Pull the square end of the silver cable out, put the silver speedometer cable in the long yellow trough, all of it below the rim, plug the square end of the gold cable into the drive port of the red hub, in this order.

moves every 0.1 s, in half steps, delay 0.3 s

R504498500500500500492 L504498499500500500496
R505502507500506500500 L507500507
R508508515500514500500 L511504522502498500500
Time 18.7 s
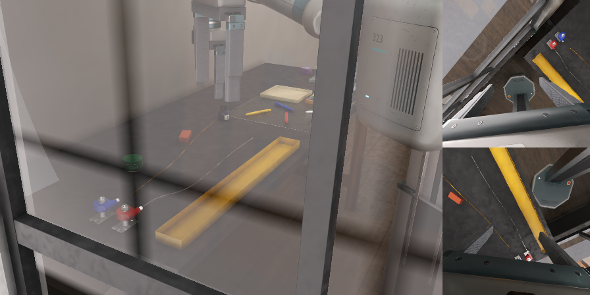C523 R493594564500600500540500408128e532527640 L500561451500600500460500592128e562472396

R511514524500520500500 L514506534504496502500
R511518528500522500500e490684503 L515506540504494502500
R512522530500526500491e491688489 L514508546504492502495
R515530538502532500500e510658487 L515516556506490503500
R520534547502540500500e536614499 L516524566508490503500
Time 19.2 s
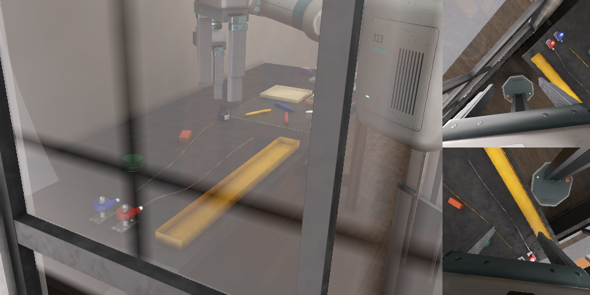C523 R494596567500600499531499405120e531546642 L501562455499600501459498591124e562471398

R522538553502546500490e555576511 L515532574509488505494
R523538559502550500500e568548521 L506540579509486505500
R522540563502552498500e574536523 L498550582509484507500
R524544567502556498491e580534522 L484564583511484507495
R523550573502562500500e590538519 L470580579511482507500
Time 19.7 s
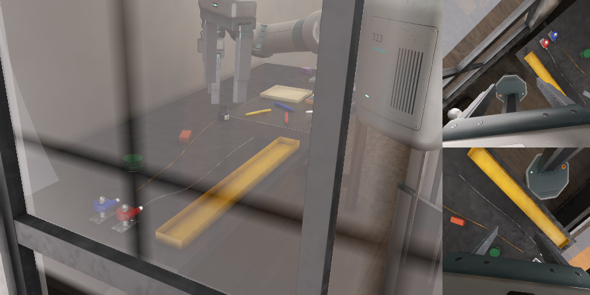C523 R497603577500600499503499400101e539572641 L503567469496600506451493587113e559470406

R527556578502568500490e600536519 L457594573513482508495
R528556582502570500500e608522522 L447602568513482508500
R530556584502572500490e608504522 L442604563513482510495
R530556584502572500500e606496519 L438604561511482509500
R530556584502572500491e597508510 L438604559511482511495e436576559
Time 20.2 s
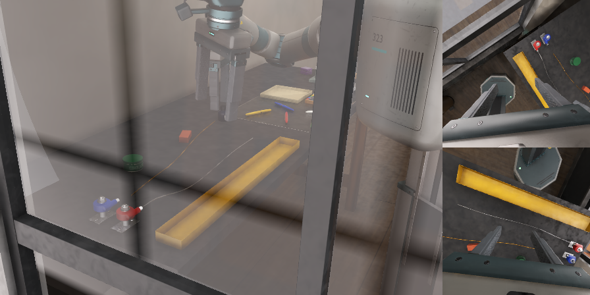C523 R502614592500600499458499409082e559581646 L496584486491599513441484579103e549476418

R528556584502570500500 L436604559511482511500e432596542
R526558582502572500490 L436604559511482511495e430614528
R527560578502572500500 L434606558511482511500e431628522
R525562574502572500491 L437606557509480511495e437636520
R524564567502570500500 L437606557508480513500e443644519
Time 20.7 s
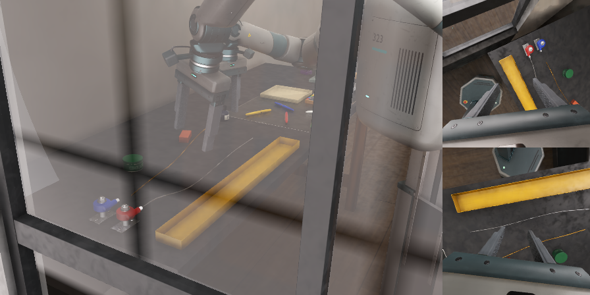C523 R507627610500600499418500442053e580584647 L483607499483597518433475570088e536494429

R521568559502570500490 L437606555508480513495e451654518
R518574551502570500500 L437606553508482513500e460664515
R515580540502572500491 L438610547508482513496e470672516
R512586532502572500500 L438612541508480513500e479678520
R509590521502570500492 L441610535508480513496e493674521
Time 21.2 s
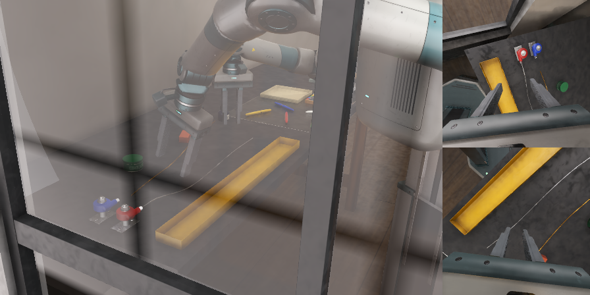C523 R511641624500600499400500491034e592593643 L469630511474594521426466558078e524524432

R507588511500566502500 L450602528506482513500e503660527
R505574505500554502500e511532477 L462580517505486511500e507620525
R504548500500534502500e507506495 L477550507
Re501490506 L488524500
R504506499502506500500
